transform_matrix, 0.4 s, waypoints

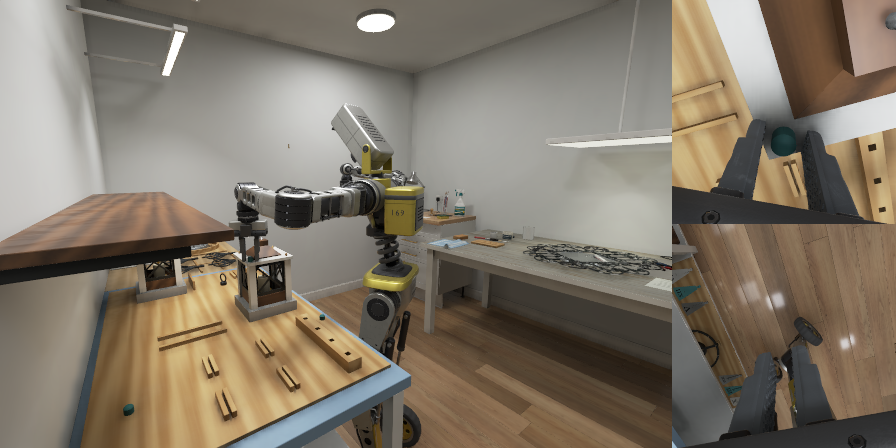R 330 -349 290, 0 0 -100, -56 -83 0, 14. L 327 395 218, 0 0 -100, -86 -51 0, 30. Base. Camera -348 1115 486, 45 -88 -17, -89 -45 -1
right matrix: 0.828 -0.561 0.000 0.330 -0.561 -0.828 0.003 -0.349 -0.001 -0.003 -1.000 0.290; gripper: 0.014
left matrix: 0.505 -0.863 0.003 0.327 -0.863 -0.505 0.000 0.395 0.002 -0.002 -1.000 0.218; gripper: 0.030
base: 0.000 0.000 0.000

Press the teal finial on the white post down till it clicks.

right matrix: 0.828 -0.561 0.001 0.330 -0.561 -0.828 0.003 -0.349 -0.001 -0.002 -1.000 0.290
left matrix: 0.506 -0.863 0.002 0.327 -0.863 -0.506 0.001 0.395 0.000 -0.002 -1.000 0.227
